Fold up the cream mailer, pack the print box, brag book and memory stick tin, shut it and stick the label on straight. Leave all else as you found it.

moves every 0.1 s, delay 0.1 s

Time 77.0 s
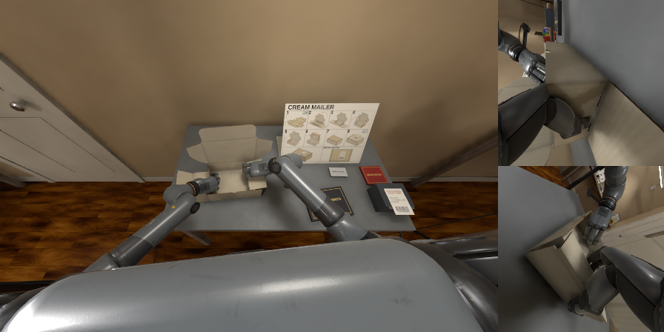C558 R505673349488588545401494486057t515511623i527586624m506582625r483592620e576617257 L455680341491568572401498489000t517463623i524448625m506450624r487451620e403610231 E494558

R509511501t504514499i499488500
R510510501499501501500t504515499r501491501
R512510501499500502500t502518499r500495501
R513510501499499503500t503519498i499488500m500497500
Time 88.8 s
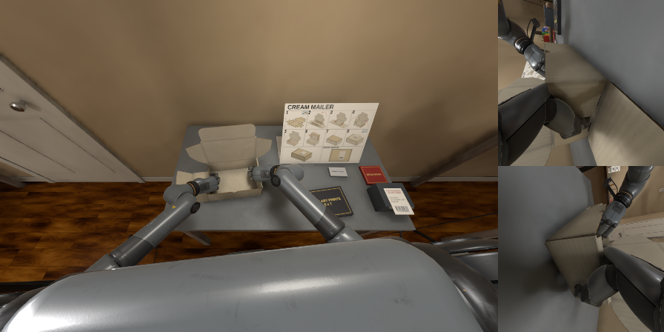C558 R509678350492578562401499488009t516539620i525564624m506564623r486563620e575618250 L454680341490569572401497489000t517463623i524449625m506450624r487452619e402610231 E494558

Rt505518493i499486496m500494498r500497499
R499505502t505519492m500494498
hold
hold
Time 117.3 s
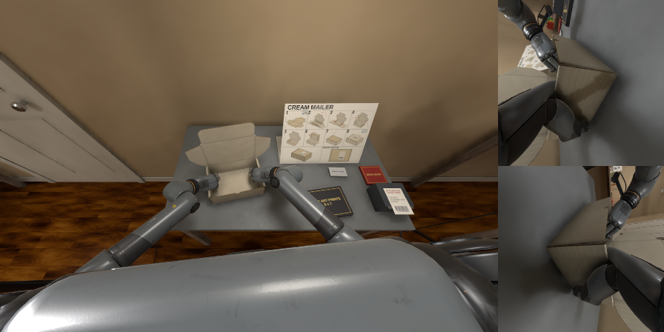C558 R509680351492577563401500488005t516535623i524556624m506557623r486558620e576618251 L453680340486579560403501477006t515466622i524445623m506443623r486443620e400609234 E494558

L494500499
L495498501503501501500i500504499m500502499
Rt502512497r500496498 Lt502491498m500503499
hold
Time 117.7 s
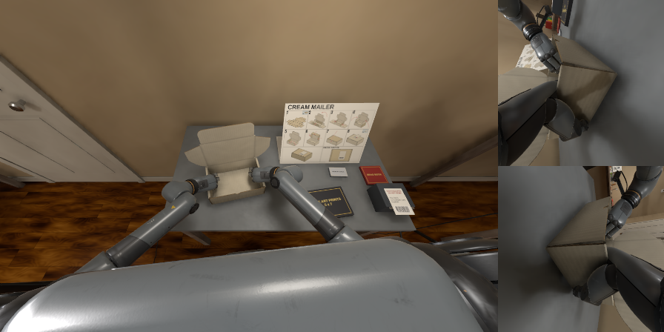C558 R509680350492577563401500488005t516535623i524556624m506557623r486558620e576618249 L453679339485579560403499477006t516464622i524443624m506442624r486442620e401609231 E494558

hold
Rt502509497i500498499m500498499r500497499 Lt500493498
Rt501503499i500499500m500499500r500499500 Lt500498499i500502499m500501499r500501500
Rt500499500i500501500m500501500r500501500 Lt500501500i500499500m500499500r500499500
Rt500499500i500501500r500501500 Lt500501500i500498500m500498500r500498500
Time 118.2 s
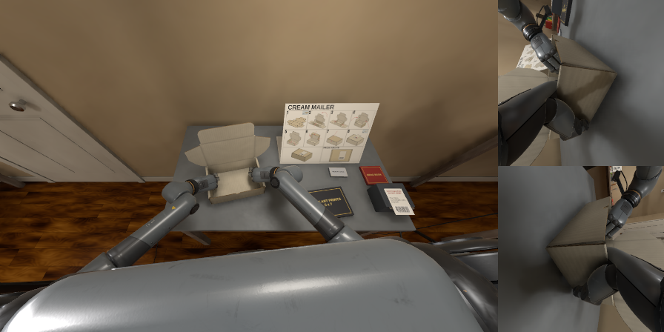C558 R509680350492577563401500488007t515534624i524557624m506558623r486559620e576618250 L453679339485578560403499477007t517465623i525442624m506441624r486441621e401609231 E494558

Rt500498500i500502500m500502500r500502500 Lt500502500i500498500m500498500r500498500
Rt500498500i500503500m500503500r500502500 Lt500503500i500498500m500498500r500497500
Rt501494500i501508500m500506500r499506500 Lt500505500i500495500m500494500r499494500
Ri501509500m500506501 Lt500505500i501494500
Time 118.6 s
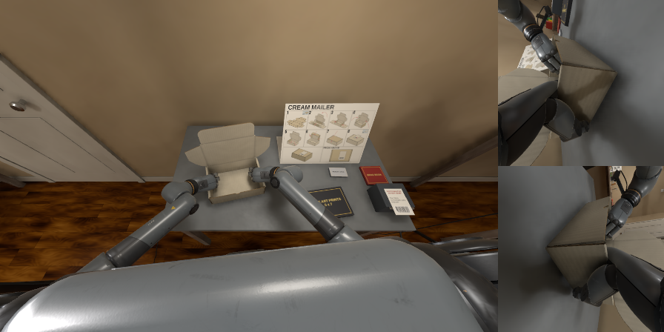C558 R509680350493577563401500488013t515531624i525560624m506562623r486562620e576618250 L452679339485578561403499477014t516468623i525439624m506438624r486438621e401609231 E494558

Ri501509500 Lt500504501
Ri501507501 L499502500
R502501500t501498500i501507501m500503501r500503501 L499500500t500504501i500497501m500497500r500497500
R504490499499495500500i501507501 L499488497499501500500
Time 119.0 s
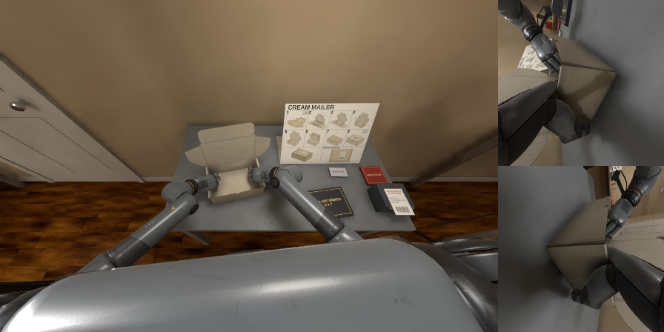C558 R509680350493577563401500489024t516527624i525569624m506566624r486566621e576618250 L452679339485578561403499477023t516473624i525433624m506433624r486433621e401609231 E494558

R505477499497492500500t500497500i501506500m500503500r500503500 L500475494498500499500i500498500r500497500
R506467497496493500500t500496500i500501500m500503500r500503500 L501468491496499498500t500503500i500497500m500497500r500497500
R507465494494497500500i500499500m500503500r500503500e513494503 L500466489494498498500i500498500m500498500r500498500
R509463491490502499500t500495500i500501500m500505500r500505500e509496499 L498464487491496497500t500506500i501495500m500495500r500495500
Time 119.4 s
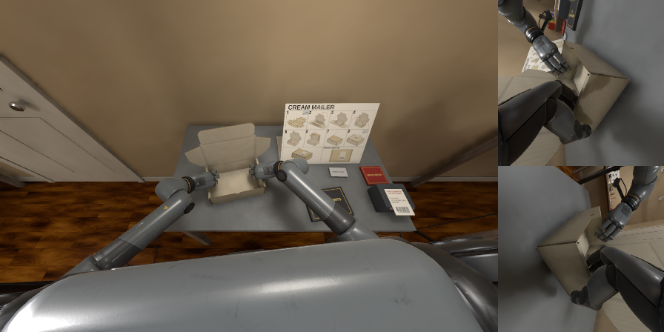C558 R511668348488581557402499480031t517523624i526573625m506570625r485570621e583615252 L452666335486582556403500476030t516476624i526430625m506430624r485430621e395604228 E494558

R510463489487506498500t500497500i500501500m500503500r500503500e507497500 L496463486488493496500t500502500i500498500m500498500r500498500
R512464491485511496500t500493500i500505500m500506500r499506500e503498503 L493465486484488497500t500507500i501494500m500494500r499494500
R514467494482515495500t500497500i500501500m500502500r500502500 L491467488482484498500t500502500i500499500m500498500r500499500
R516469498480520493500t500493500i501506500m500507500r499507500 L488469491479480498500t500507500i501494500m500494500r499494500
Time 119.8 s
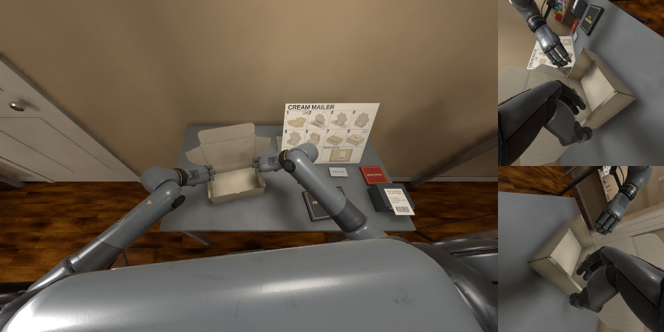C558 R517652343500592539400502495041t517518624i526576625m506576625r485576621e585614253 L449651328482592534408497460040t516482624i526425625m506425625r485425621e391601227 E494558

R517472501479524491500t500498500i500501500m500502500r500502500 L485471493477477498500t501501500i500499500m500499500r500499500e501502516
R518473502478525490500t500493500i501507500m500507500r499507500 L483472494476475499500t501506500i501493500m500494500r499493500e502502520
R518473502478526490500t500498500i500502500m500501500r500502500 L482473494476474499500t500501500i500498500m500499500r500498500
R518475502481528491500t500493500i501507500m500506500r499507500 L483475494479471499500t500507500i501493500m500493500r499493500
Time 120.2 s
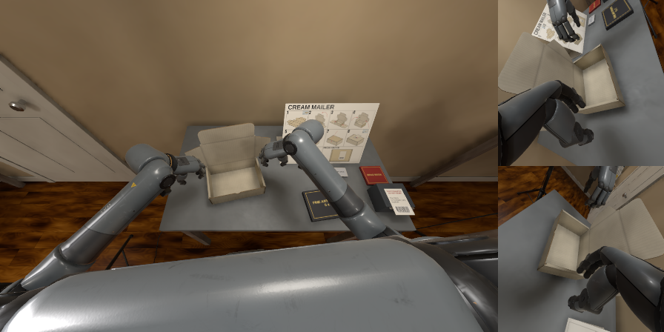C558 R526641342521598504406519528052t517513624i527581625m506581625r484581621e582613263 L442639323479598493428480434049t517486624i527420625m506420625r484420621e391601234 E494558

R519477502485531493500t500498500i500501500m500502500r500501500 L483477494483468500500t500502500i500499500m500498500r500499500
R518479501489535494500t500493500i501506500m500507500r499506500 L483479494487465501500t500507500i501494500m500493500r499494500
R518481502492537493500t500498500i500501500m500502500r500501500 L484481494490463503500t500502500i500499500m500498500r500499500
R517482502494538493500t500493500i501507500m500507500r499507500 L483482493491462503500t500507500i501493500m500493500r499493500
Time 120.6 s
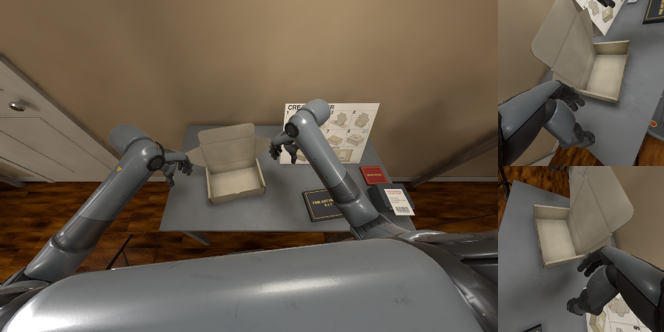C558 R534631342524593474433536565062t517507624i527586625m506586625r484586621e578613269 L435630319490593465469464412059t517491624i527416625m506415625r484415621e393602238 E494558

R517483502494538494500t500498500i500502500m500502500r500502500e500496510 L484483494492462503500t500502500i500498500m500498500r500498500e501500505
R513490502494537496500t500493500i501507500m500507500r499507500e513491510 L488490496493463502500t500507500i501493500m500493500r499493500e491491505
R509498502496536497500t500498500i500502500m500502500r500502500e520489508 L492497499495464500500t500503500i500497500m500497500r500497500e483483503
R506503501496536499500t500493500i501507500m500507500r499507500e520489505 L495502499496464499500t500508500i501492500m500492500r499492500e482480500
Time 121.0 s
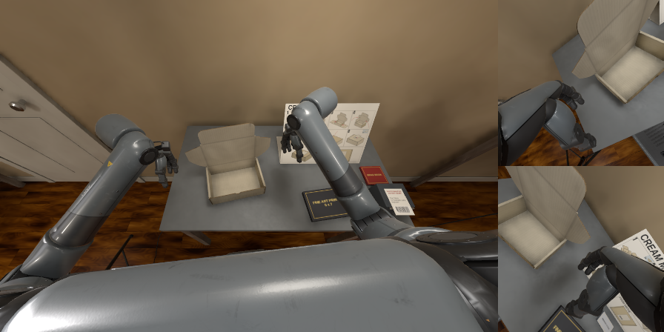C558 R539627342510589456479545587073t516502624i528591625m506592625r483591621e581610273 L430625317511589456520454413070t517496624i528410625m506409625r484410621e390599239 E494558

R504504501497536500500t500497500i500503500m500503500r500503500e518489503 L495504499497463499500t500503500i500497500m500497500r500497500e483480499
R504504500497536500500t500492500i501508500m500508500r499508500e517489503 L496504499497464499500t500508500i501493500m500493500r499493500e484479499
R504503500497534500500t501489499i501510500m500511500r499509500e515489503 L496504499497467499500t500511499i501493500m500490500r499492500e486480500
R503502500498521500500t501489498i501510499m500511500e509493502 L498502499499479499500t500512498i501492500m500488500r499488500e491488499
